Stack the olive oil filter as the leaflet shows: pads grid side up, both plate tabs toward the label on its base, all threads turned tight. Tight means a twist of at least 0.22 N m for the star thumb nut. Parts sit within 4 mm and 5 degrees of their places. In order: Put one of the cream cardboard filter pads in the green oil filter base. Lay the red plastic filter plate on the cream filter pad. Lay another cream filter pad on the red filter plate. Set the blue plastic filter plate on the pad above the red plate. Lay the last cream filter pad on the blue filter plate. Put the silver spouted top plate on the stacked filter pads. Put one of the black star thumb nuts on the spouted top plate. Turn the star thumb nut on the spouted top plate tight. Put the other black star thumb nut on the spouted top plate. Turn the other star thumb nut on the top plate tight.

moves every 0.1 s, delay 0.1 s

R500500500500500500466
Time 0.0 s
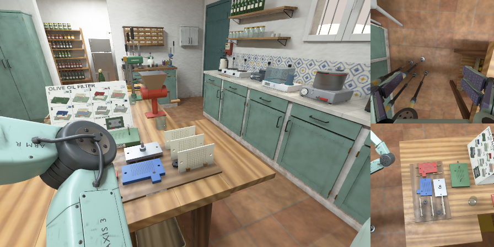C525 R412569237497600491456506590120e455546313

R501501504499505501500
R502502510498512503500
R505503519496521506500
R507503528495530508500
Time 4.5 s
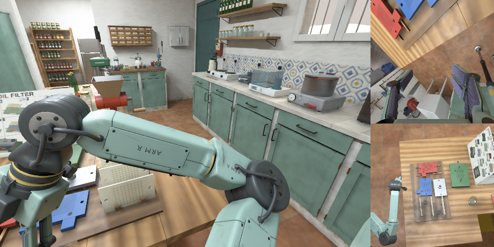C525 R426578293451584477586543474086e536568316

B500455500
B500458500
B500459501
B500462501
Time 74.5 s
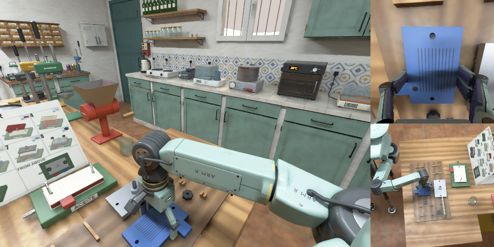C525 R482615332500600500425500566099e561560288

R490470503504500501500
R481465506508500502500
R469464511511500504500
R460467515514499505500e483495520
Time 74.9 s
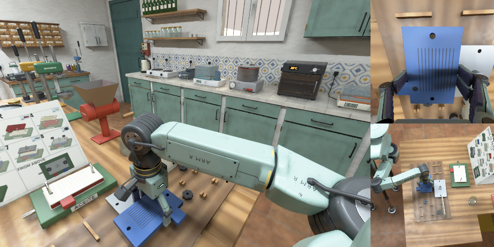C525 R475602335497599511425491565099e558553290

R453471520514499507500e477499527
R448475524514498507500e473499530
R446482527511498506500e466505536
R445487529507499506500e461506537
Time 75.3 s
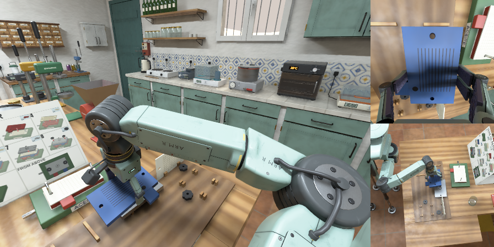C525 R455591344489595528425473560099e546553303

R445493529501500504500e454500535
R443495529497501502500
R443499527493502499500
R443501526489502496500
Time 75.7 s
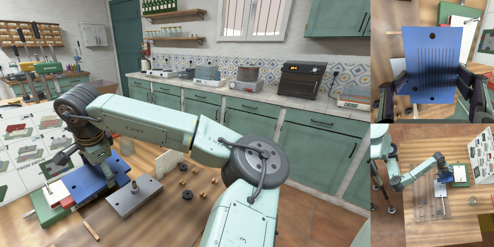C525 R432589356486596524427474563099e524552316

R446502524487502494500
R449503522486501492500
R459506518488500493500
R471508513492500494500
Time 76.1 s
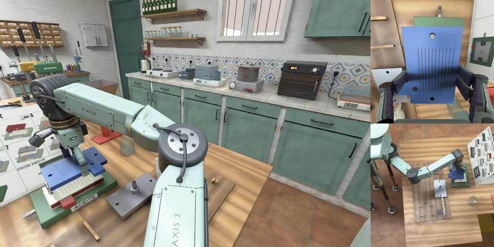C525 R411590365497600505426494567099e492553324

R485508508496500496500
R493507504498500498500
hold
hold
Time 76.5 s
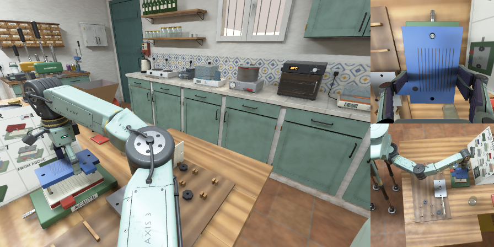C525 R407593367500600500426500567099e483555325

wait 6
R500500500
hold
R499501499
R499503499
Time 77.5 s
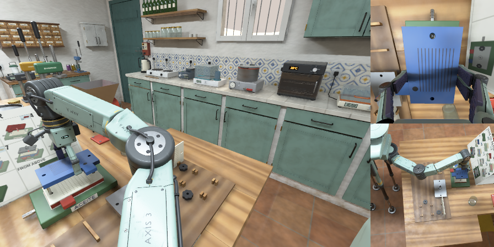C525 R407593367500600500426500567099e483555325

R499504499499500500500
R500504499
R500505499
R500505500
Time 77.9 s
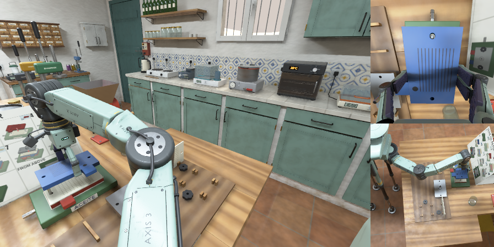C525 R406595366500600500426500567099e484556325

R500505500
R500505500
R500505499
R500504500
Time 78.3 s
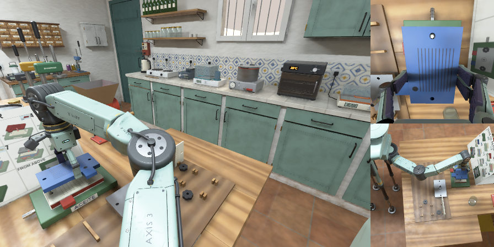C525 R406597367500600500426500567099e484557325

R500504500
R500505500
R500505500
R500505500
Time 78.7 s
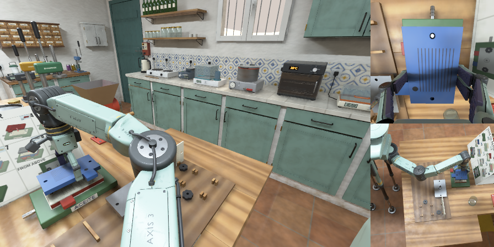C525 R406600366500600500426500567099e485558326

R500504500
R500505499
R500506499
R500508500
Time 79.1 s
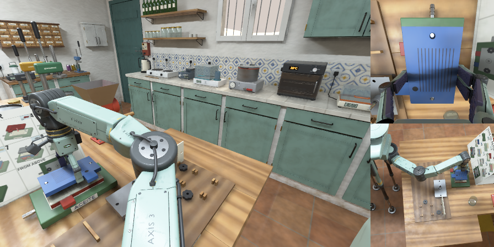C525 R406601367500600500426500567099e485558326

R500511500
R500506500
R500504499
R500504500
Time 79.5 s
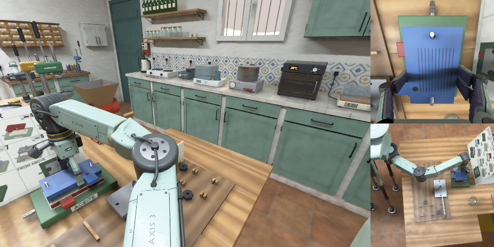C525 R406604366500600500426501567099e485560327

R500505501
R500505500
R500505500
R500505500
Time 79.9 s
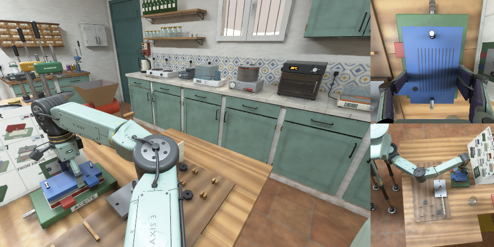C525 R406607366500600500426500567099e486561327

R500504500
R500503500
R500502500
hold
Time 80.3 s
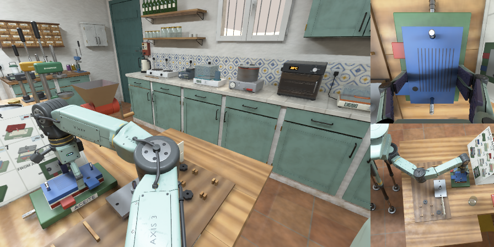C525 R406608366500600500426500567099e486562327

hold
R500501500500500500513
hold
R500501500
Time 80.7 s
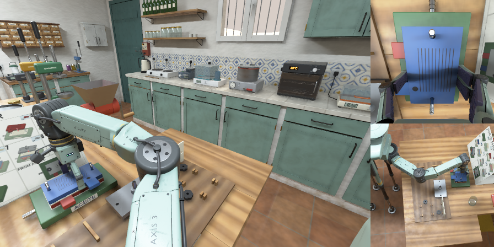C525 R406608367500600500426500567102e486562327

hold
hold
hold
R500497500
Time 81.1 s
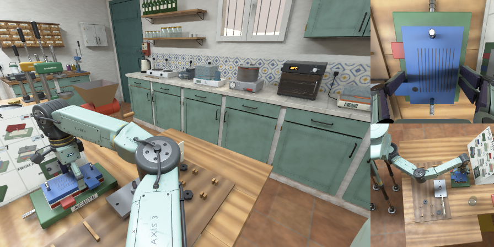C525 R406609366500600500426500567113e486562327

R500492500
R502484500
R504476501502500501500
R511470503506500502473
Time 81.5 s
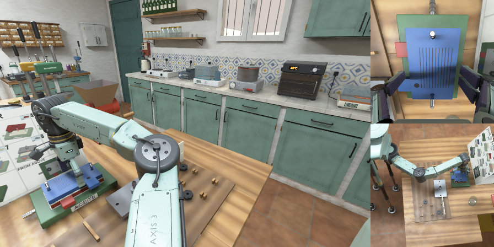C525 R407603367499600501426499567113e487559326

R519467505510500503500
R532469508514500503500
R543474510517499503500
R552480512518499501500e557499490
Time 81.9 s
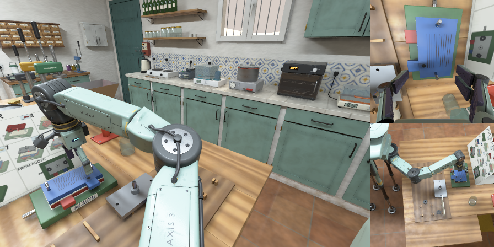C525 R419590370495598520426483565092e503551322

R557484513515500498500e552503489
R559488514511500495500e546499485
R560491513508500493500e540494482
R562492513505501491500
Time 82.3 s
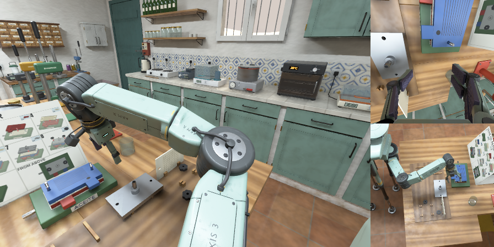C525 R443585375500593538424475560086e523551316

R561494513501501490500
R563495513498500490500
R561495512496500491500
R560495511495500491500
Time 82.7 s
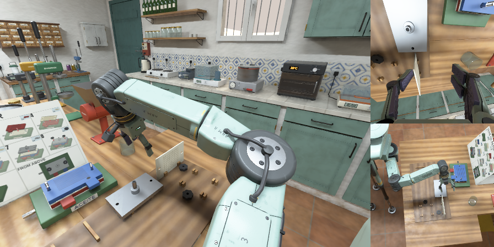C525 R468582380512592537422486561086e534549309

R555495511493500492500
R547495509493499493500
R535496507494499495500
R522497504
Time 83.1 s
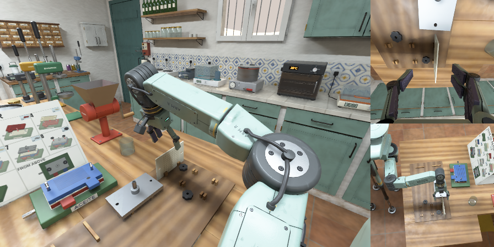C525 R488580384520594528420498560086e538548306

R510498502498500499500
hold
R500500500
hold
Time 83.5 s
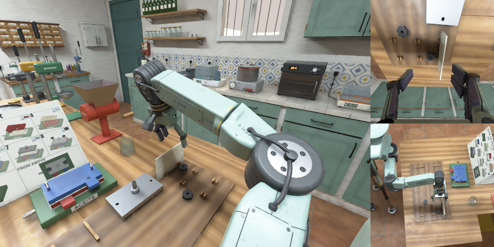C525 R491580384520594527420500560086e539548306

hold
R497502502501501500460
R493505505501501499460
R490509508500500499460
R488511510500500500460
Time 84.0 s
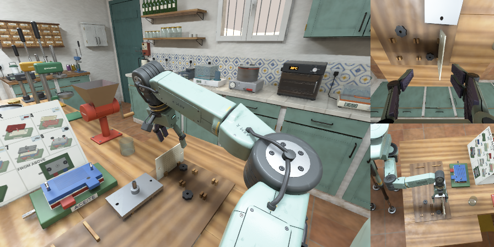C525 R489581385521594527421500561078e536549308

R489513510500501500460
R491515508500501500465
R494516505
R497517503
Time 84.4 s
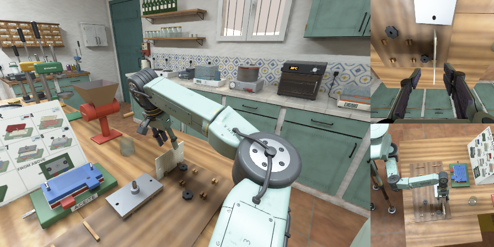C525 R485587389522594527421501562043e534551311

R499516501
R500516500
R500513500
R500510500
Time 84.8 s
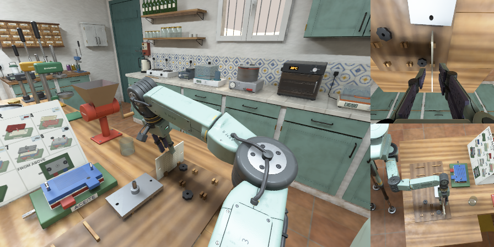C525 R484593389522594527421500562030e535554311

R500506500
R500504499
R500502500
hold
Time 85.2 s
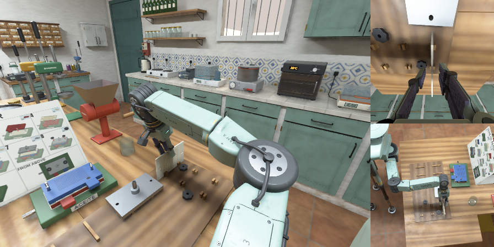C525 R484596389522594527421500562031e535555311

R500500500500500500470
hold
hold
hold
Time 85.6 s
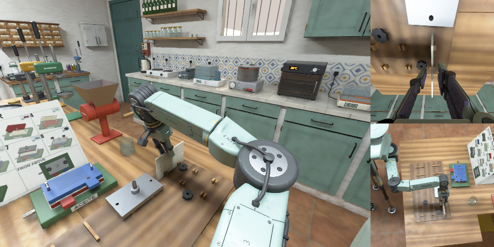C525 R484596389522594527421500562019e535555311

hold
hold
hold
hold
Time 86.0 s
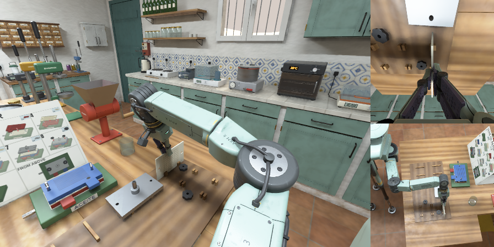C525 R484596389522594527421500562003e535555311

hold
hold
R500497500
R500492500
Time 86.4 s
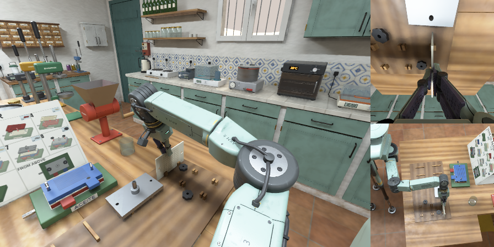C525 R484596389522594527421500562003e535555311

R498485500501500501500
R496480500501501503500
R489475499501504508500
R481470499501507514500
